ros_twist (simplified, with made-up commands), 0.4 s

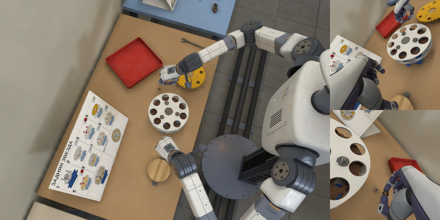R 567 -151 87, 0 0 -100, 96 28 0, 2, tips 17 34 106, 18 57 108, 7 45 63, -10 42 56, -22 42 51. L 459 195 197, 0 0 -100, -76 65 0, 48, tips 15 -4 124, 15 -90 126, 6 -44 74, -10 -40 66, -21 -39 60. Base. Camera 446 436 1321, 7 -34 -94, -95 -30 4

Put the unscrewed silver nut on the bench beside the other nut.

right_twist: {linear: {x: 0.001, y: 0.000, z: -0.170}, angular: {x: 0.00, y: 0.00, z: 0.00}}
right_gripper: {position: 0.000}
right_thumb: {thumb_x: 0.000, thumb_y: 0.000, thumb_z: 0.000}
right_index: {index_x: 0.000, index_y: 0.000, index_z: 0.000}
right_middle: {middle_x: 0.000, middle_y: 0.000, middle_z: 0.000}
right_ring: {ring_x: 0.000, ring_y: 0.000, ring_z: 0.000}
right_little: {little_x: 0.000, little_y: 0.000, little_z: 0.000}
left_twist: {linear: {x: 0.000, y: 0.000, z: 0.000}, angular: {x: 0.00, y: 0.00, z: 0.00}}
left_gripper: {position: 0.049}
left_thumb: {thumb_x: 0.000, thumb_y: 0.000, thumb_z: 0.000}
left_index: {index_x: 0.000, index_y: 0.000, index_z: 0.000}
left_middle: {middle_x: 0.000, middle_y: 0.000, middle_z: 0.000}
left_ring: {ring_x: 0.000, ring_y: 0.000, ring_z: 0.000}
left_little: {little_x: 0.000, little_y: 0.000, little_z: 0.000}
cmd_vel: {linear: {x: 0.000, y: 0.000}, angular: {z: 0.000}}
